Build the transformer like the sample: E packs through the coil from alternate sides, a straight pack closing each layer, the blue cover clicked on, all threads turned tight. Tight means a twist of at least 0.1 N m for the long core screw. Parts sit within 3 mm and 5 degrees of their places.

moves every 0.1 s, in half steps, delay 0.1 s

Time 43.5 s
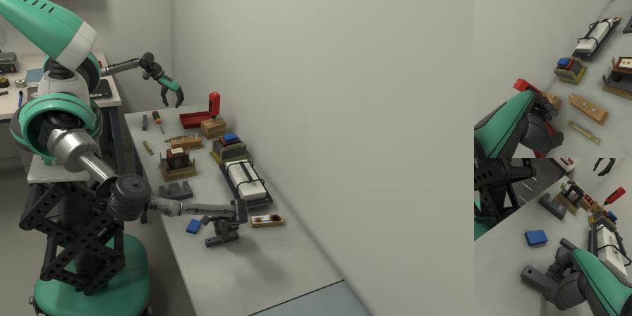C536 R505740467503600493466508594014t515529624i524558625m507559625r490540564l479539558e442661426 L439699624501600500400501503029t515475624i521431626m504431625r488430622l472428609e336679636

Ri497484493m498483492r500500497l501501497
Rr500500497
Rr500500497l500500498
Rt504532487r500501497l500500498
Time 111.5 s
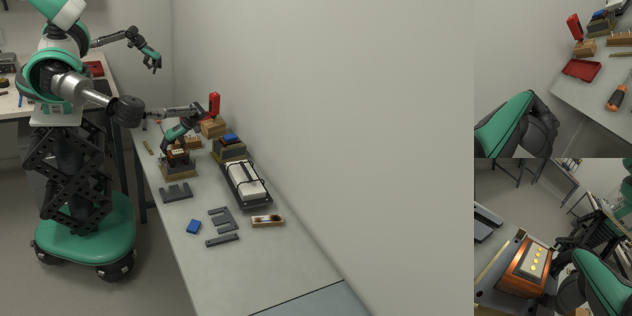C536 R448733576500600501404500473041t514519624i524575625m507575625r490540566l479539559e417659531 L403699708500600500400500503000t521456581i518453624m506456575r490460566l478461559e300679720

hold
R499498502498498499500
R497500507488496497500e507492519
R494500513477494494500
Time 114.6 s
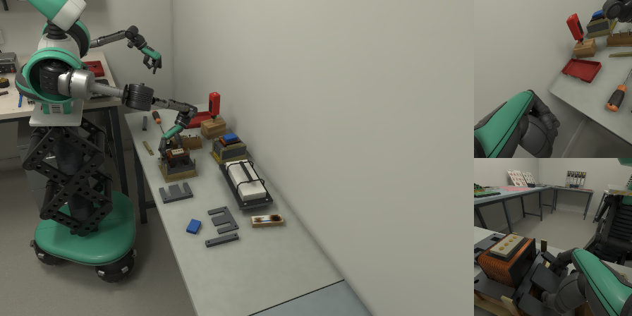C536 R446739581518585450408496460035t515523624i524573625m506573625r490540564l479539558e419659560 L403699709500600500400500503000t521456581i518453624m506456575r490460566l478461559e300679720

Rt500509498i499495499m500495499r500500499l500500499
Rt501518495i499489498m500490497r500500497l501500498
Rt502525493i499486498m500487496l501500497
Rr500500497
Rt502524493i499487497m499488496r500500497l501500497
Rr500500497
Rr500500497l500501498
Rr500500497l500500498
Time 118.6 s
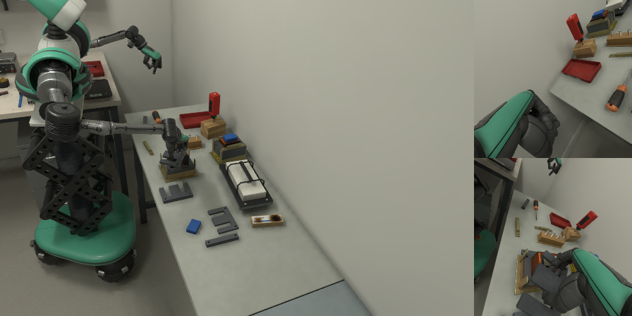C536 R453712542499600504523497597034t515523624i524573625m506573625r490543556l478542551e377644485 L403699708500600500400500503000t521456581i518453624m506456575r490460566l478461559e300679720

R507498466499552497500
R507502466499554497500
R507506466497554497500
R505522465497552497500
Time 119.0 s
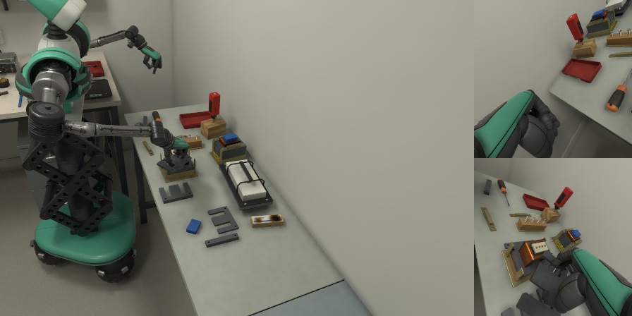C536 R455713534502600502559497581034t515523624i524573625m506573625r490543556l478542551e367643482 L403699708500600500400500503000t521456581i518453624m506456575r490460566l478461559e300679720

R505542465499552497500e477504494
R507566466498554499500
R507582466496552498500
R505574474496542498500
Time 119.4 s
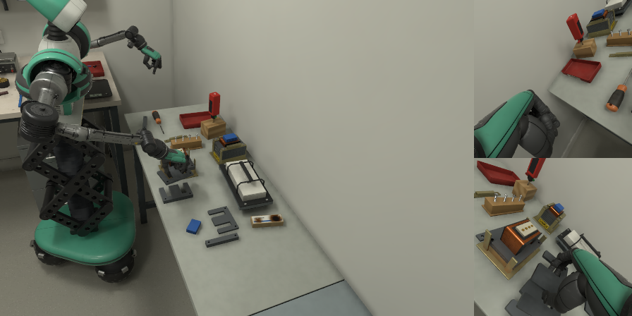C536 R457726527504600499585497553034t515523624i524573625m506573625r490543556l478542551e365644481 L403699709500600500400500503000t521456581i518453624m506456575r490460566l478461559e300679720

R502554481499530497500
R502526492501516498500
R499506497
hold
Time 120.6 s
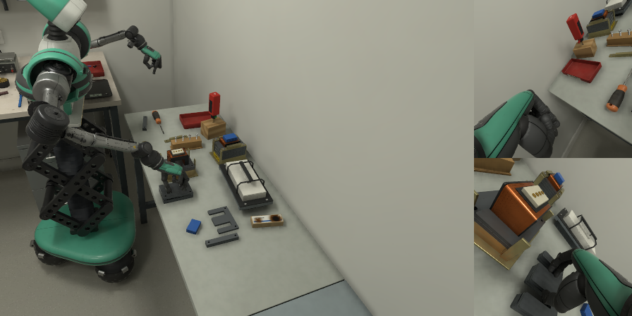C536 R457738525514597480591495541022t515530623i524569624m506566623r490543556l478542551e370646482 L403699709500600500400500503000t521456581i518453624m506456575r490460566l478461559e300679720

hold
R498508499499500502500t502518494i499489498m500497499
Rt503518494i499488498
hold
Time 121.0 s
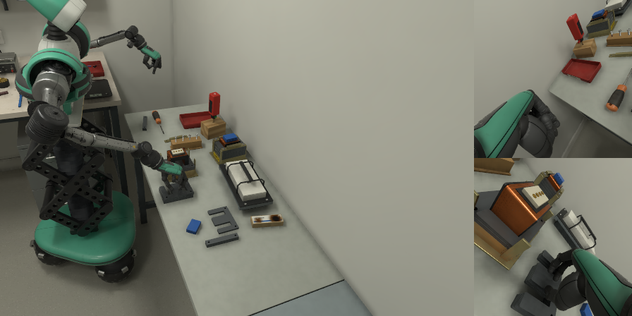C536 R457738525515597480591495541017t514533623i524571625m506560622r490543556l478542551e370646482 L403699709500600500400500503000t521456581i518453624m506456575r490460566l478461559e300679720

R499512497
R498508499t502509497i499491498m500503501r500499502l501499501
R496506498t502495501i499498500m500510503r500498506l501499503
R499506497t501486501i500503500m501514503r500499506l501498504
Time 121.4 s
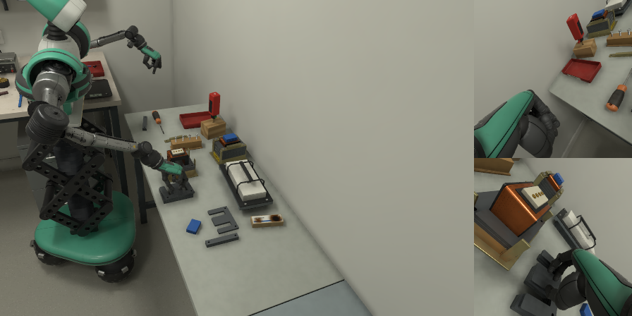C536 R457738525515597480591494541019t514534623i524571625m506564623r490542558l479541552e370646482 L403699709500600500400500503000t521456581i518453624m506456575r490460566l478461559e300679720

Rt501484502i500504501r500499504
Rt500485501i500506501r500500502l501498504
R499504497t500494501i500506501m500502501r500500502
R499494497t500499500r500500502
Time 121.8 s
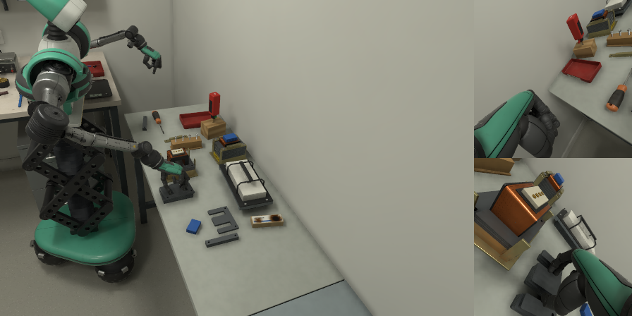C536 R457738525514597480591495541040t515519624i523573625m507575625r490541563l479539557e370646482 L403699709500600500400500503000t521456581i518453624m506456575r490460566l478461559e300679720

R499480497501500503500i501505500r500500502l500500502
R501462494508500506500i500501500r500500502
R504450486513502510500t500501500i500498500
R506444483518502513500r500499501
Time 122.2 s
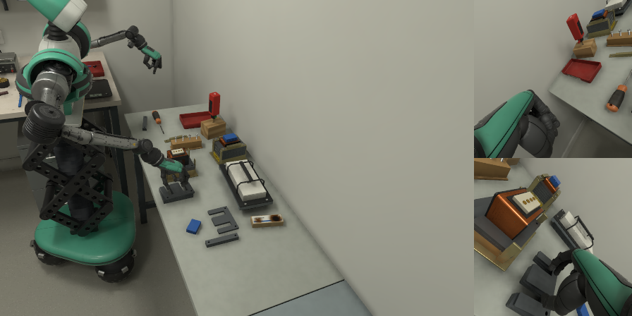C536 R457731523510598485592497540043t515518624i524577626m507575626r490541565l479539559e366644481 L403699709500600500400500503000t521456581i518453624m506456575r490460566l478461559e301679720

R508444484522500514500
R507454485520500514500
R504468491515500511500
R503482495508500506500
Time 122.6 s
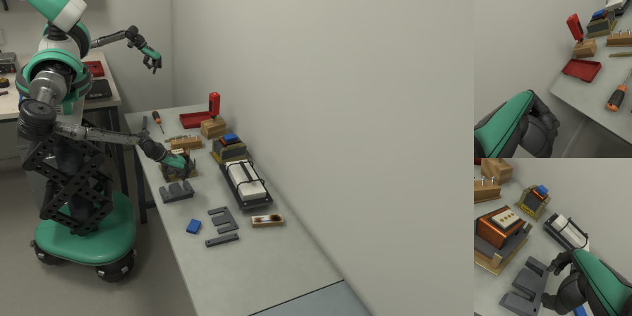C536 R457721521501600499592500540041t515519624i524575626m507575626r490540566l479539559e363642481 L403699709500600500400500503000t521456581i518453624m506456575r490460566l478461559e300679720

hold
hold
hold
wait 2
Rt515506501i501510500m500504501r500500501
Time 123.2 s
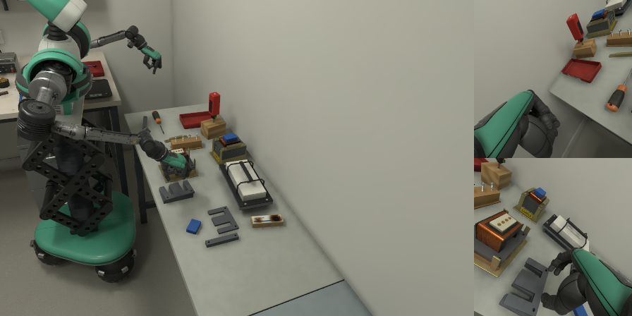C536 R458720521500600500592500540041t515519624i524575626m507575626r490540566l479539559e363642481 L403699709500600500400500503000t521456581i518453624m506456575r490460566l478461559e300679720

Rt541527493i502532495m500517503r499500517l500500505
Rt551548477i503553484m499552495r496527548l496508529
Rt535562460i502550477m498567480r492579546l487540544
Rt503559456i500530482m498550478r493597514l478575524
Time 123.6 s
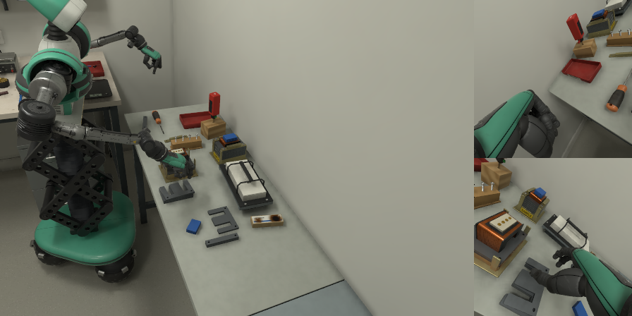C536 R458721521500600500592500540047t571564603i527627612m506627622r486569617l475548592e363642481 L403699709500600500400500503000t521456581i518453624m506456575r490460566l478461559e300679720

Rt487539471i500512490m499525481r496574482l484573495
Rt490516488i500508492m499505496r501522488l494537487
Rt494502501i501501499m500491507r501503498l500511491
Rt495492510i502489510m500450522r502472516l501495504
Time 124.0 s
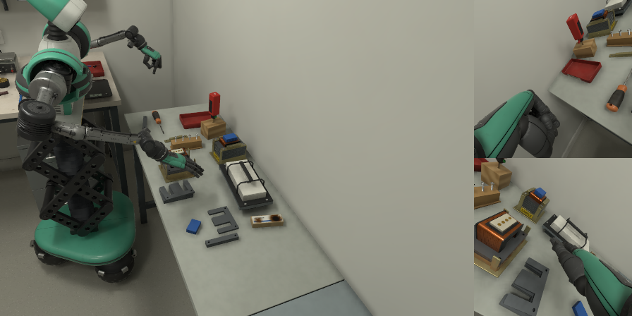C536 R458721521500600500592500540028t560601576i527641600m504647609r483636605l458617591e363642481 L403699709500600500400500503000t521456581i518453624m506456575r490460566l478461559e300679720

Rt488486516i502481516m500405500r504423507l508458514
Rt480481515i502478515m501407452r506405466l517424492
Rt479486509m502446442r505435440l516432461
Rt486491504i500490505r502480450l516469453
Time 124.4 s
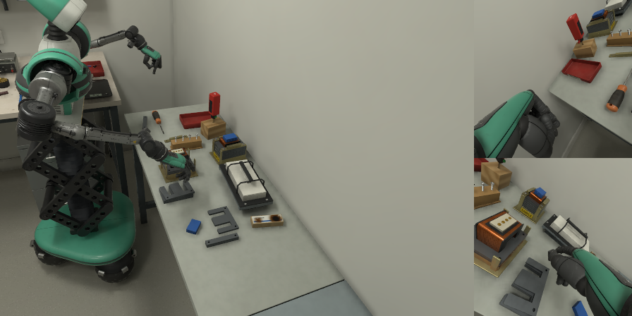C536 R458721521500600500592500540000t539583594i529617618m506540578r490537580l474541584e363642481 L403699709500600500400500503000t521456581i518453624m506456575r490460566l478461559e300679720

Rt494497499i499493504l505495475
Rt499497500m500500494l500500491
R498498504500502500500t500498501i500497501m500501495r500500498l500500496
R492492523501510498500t500498501l500501497
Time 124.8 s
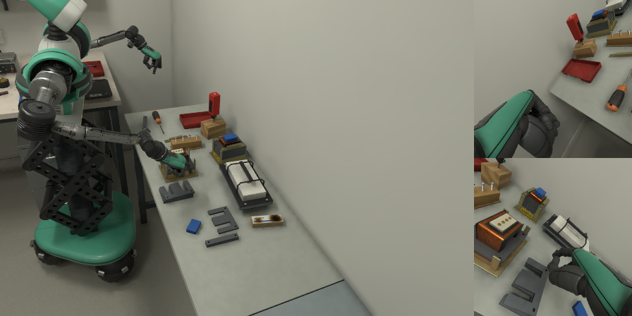C536 R457720521500600500592500538000t533578595i529610621m506540564r490537559l478537556e363642481 L403699709500600500400500503000t521456581i518453624m506456575r490460566l478461559e300679720

R482484544502520496500
R471476568501532494500r500501500
R465472585501540494500
R463470595502546492500
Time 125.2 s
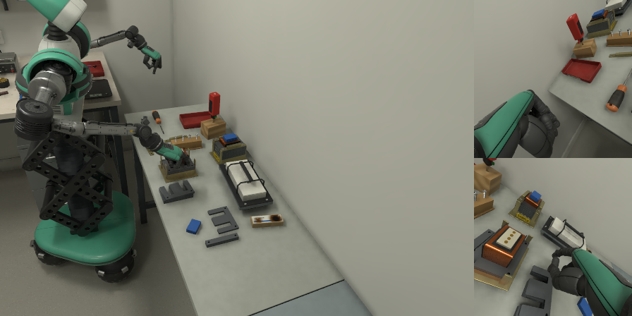C536 R452716534504600500598496519000t533578595i529610621m506540564r490538559l478538555e362642480 L403699709500600500400500503000t521456581i518453624m506456575r490460566l478461559e300679720

R460474601500548491500
R460482607501552489500
R459494609501554489500
R458502611498552490500e649542579
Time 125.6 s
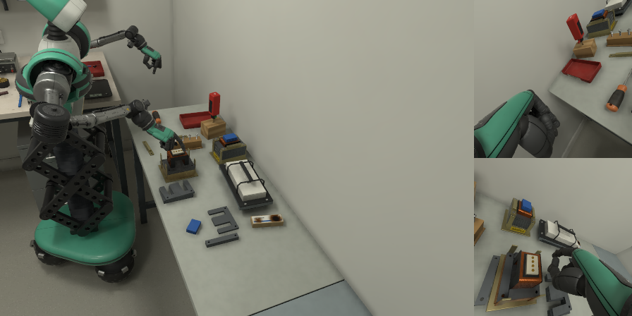C536 R444712556512599498598488482000t533578595i529610621m506540564r490538559l478538555e379647486 L403699708500600500400500503000t521456581i518453624m506456575r490460566l478461559e300679720

R458504611495552491500
R463522600494548493500
R466556583495540496500
R473584563495530496500
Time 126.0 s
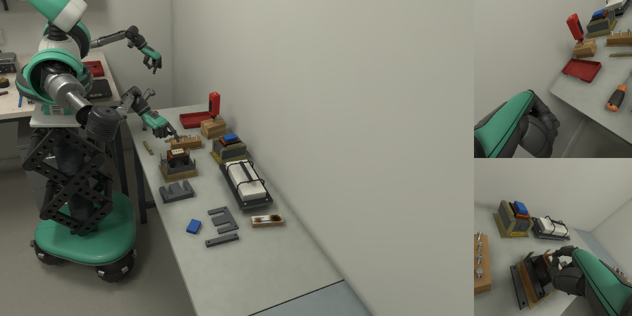C536 R436718577516598491585482451000t533578595i529610621m506540564r490538559l478538555e407659510 L403699709500600500400500503000t521456581i518453624m506456575r490460566l478461559e301679720

R481600546497522497500e532564589
R486594531498514499500e515550564
R492572518498508499500
R496542509500504500500
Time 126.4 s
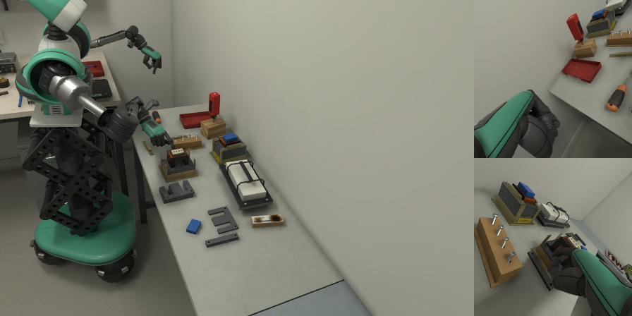C536 R433738585517598487578479441000t533578595i529610621m506540564r490538559l478538555e411671525 L403699709500600500400500503000t521456581i518453624m506456575r490460566l478461559e300679720

R499516502
hold
hold
R496514505
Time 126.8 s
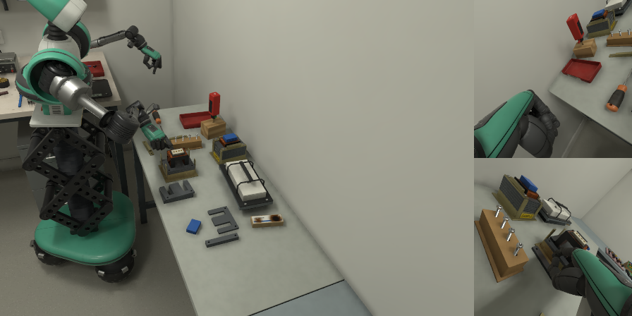C536 R433739585517598487578479441000t533578595i529610621m506540564r490538559l478538555e411672526 L403699709500600500400500503000t521456581i518453624m506456575r490460566l478461559e300679720

R493530510
R494532508
R498524504
R497518501
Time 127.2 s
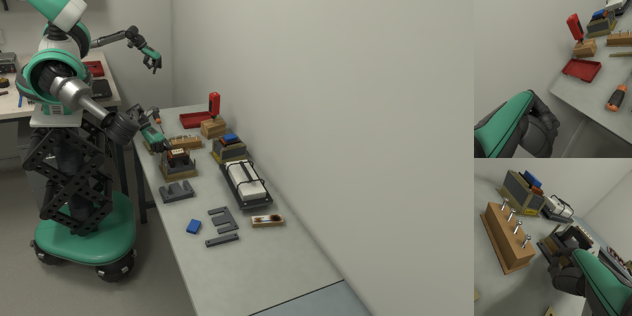C536 R432744587517598487578479441000t533578595i529610621m506540564r490538559l478538555e410675528 L403699709500600500400500503000t521456581i518453624m506456575r490460566l478461559e300679720

R498516499
R500510500
hold
hold
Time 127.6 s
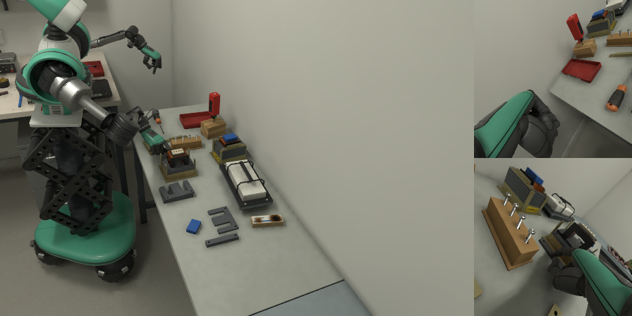C536 R432746587517598487578479441000t533578595i529612620m506540564r490538559l478538555e410676529 L403699709500600500400500503000t521456581i518453624m506456575r490460566l478461559e300679720

Ri500497501
hold
Ri499496502
R500502500
R500504500
R497504501i500495502
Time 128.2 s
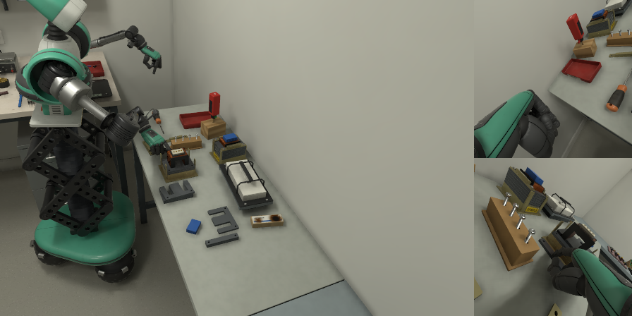C536 R432747587517598487577478441000t533578595i529612621m506540564r490538559l478538555e410676529 L403699709500600500400500503000t521456581i518453624m506456575r490460566l478461559e300679720

R494504504
R490506507i500494502
R488508508
R485508509i500492503
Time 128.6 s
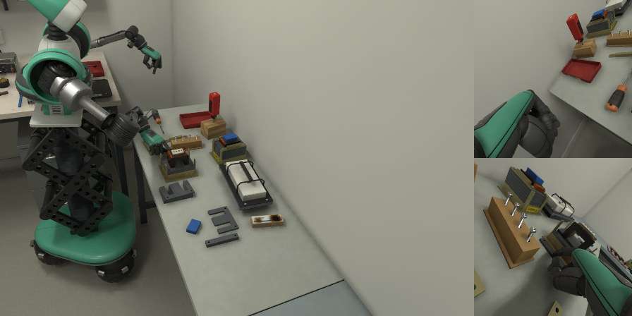C536 R431747588518598487577478441000t533578595i529614620m506540564r490538559l478538555e410677530 L403699709500600500400500503000t521456581i518453624m506456575r490460566l478461559e300679720

R485508509i499490504
R488508508
R489508506i498490504
R488508508
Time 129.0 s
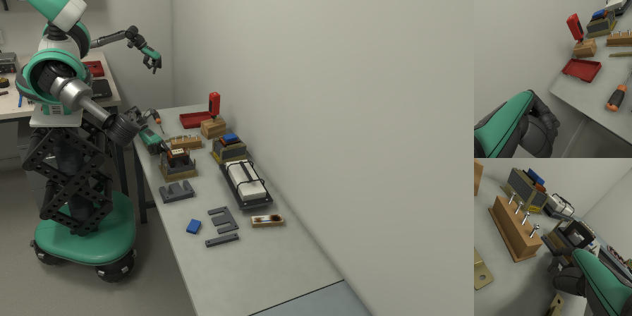C536 R429748589518597487577478441000t533578595i529615620m506540564r490538559l478538555e409679532 L403699709500600500400500503000t521456581i518453624m506456575r490460566l478461559e300679720

R486508507
R488506508i500495501
R488506508i500495501
R490506507
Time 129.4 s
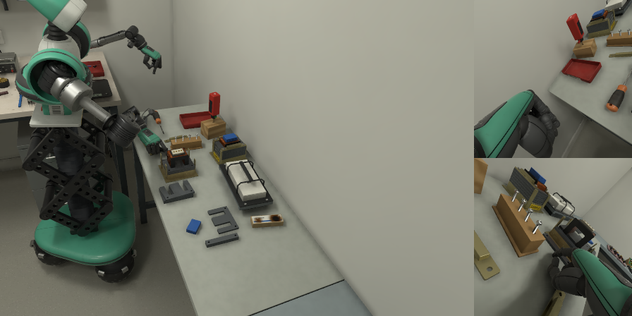C536 R426749591518598487577478441000t533578595i529612620m506540564r490538559l478538555e409680533 L403699709500600500400500503000t521456581i518453624m506456575r490460566l478461559e300679720

Ri499492503
hold
Ri499490504
hold
R498494499i499489504
R502480496
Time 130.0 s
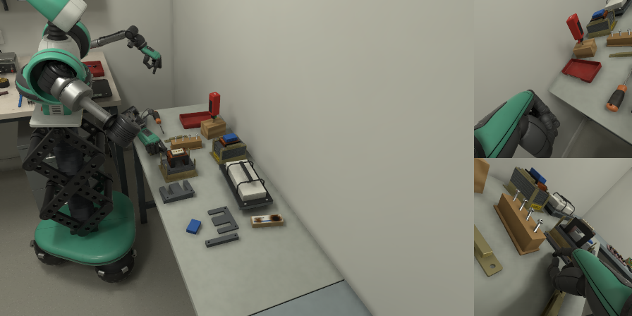C536 R426749591518598487577478441000t533578595i529612621m506540564r490538559l478538555e409680533 L403699709500600500400500503000t521456581i518453624m506456575r490460566l478461559e300679720

R509476489
R523482480i500499500
R530490472i501506498
R533494471i501507497
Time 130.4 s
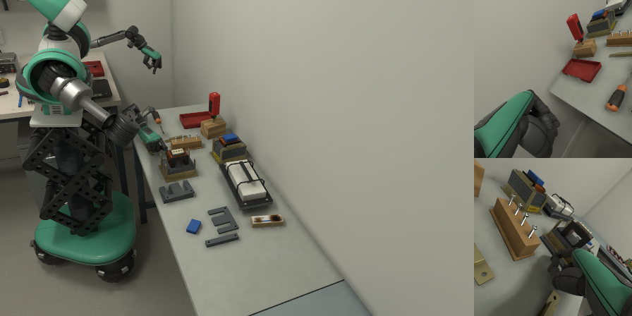C536 R430745587516598487578479441000t533578595i528604623m506540564r490538559l478538555e409677528 L403699709500600500400500503000t521456581i518453624m506456575r490460566l478461559e300679720

R527502475
R519508482
R509512489i500501500e502494496
R503514495i500501500
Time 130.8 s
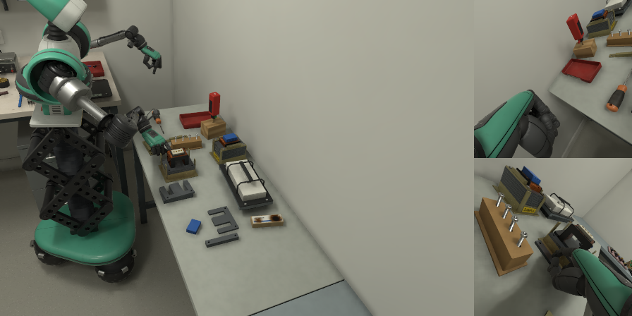C536 R434746583516598487578479441000t533578595i529609621m506540564r490538559l478538555e409675525 L403699709500600500400500503000t521456581i518453624m506456575r490460566l478461559e300679720

R500512500
hold
Ri500497501
R500502500i500496502
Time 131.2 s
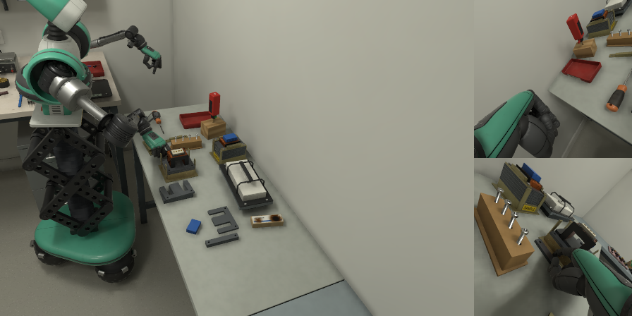C536 R434747583517598487578479441000t533578595i529612620m506540564r490538559l478538555e409675525 L403699709500600500400500503000t521456581i518453624m506456575r490460566l478461559e301679720

hold
R497502503i500495502
R495502506
R491504511
R488504512i500494502
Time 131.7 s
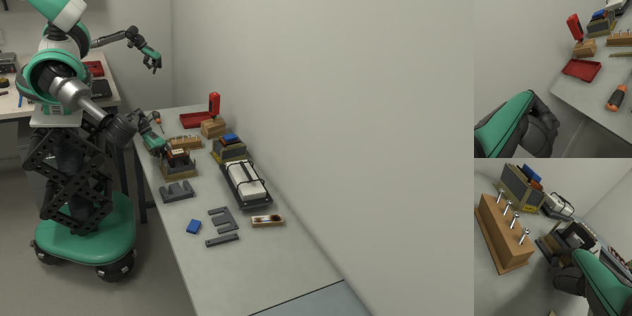C536 R434747584517598487577478441000t533578595i529612621m506540564r490538559l478538555e409676526 L403699708500600500400500503000t521456581i518453624m506456575r490460566l478461559e301679720

R488504512i500494502
R488504512
R488502512
R490500513
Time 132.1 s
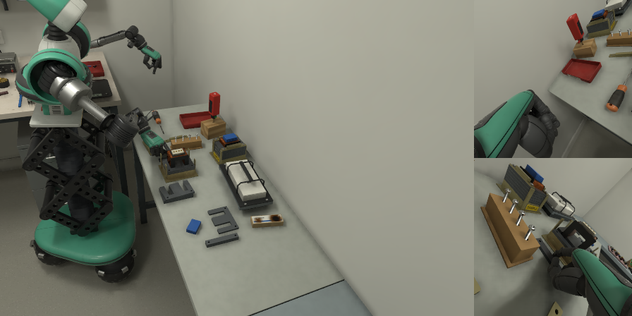C536 R431748586517598487578479441000t533578595i529609622m506540564r490538559l478538555e409678529 L403699709500600500400500503000t521456581i518453624m506456575r490460566l478461559e300679720

R490500513
R488502512
R491502509
R496500505
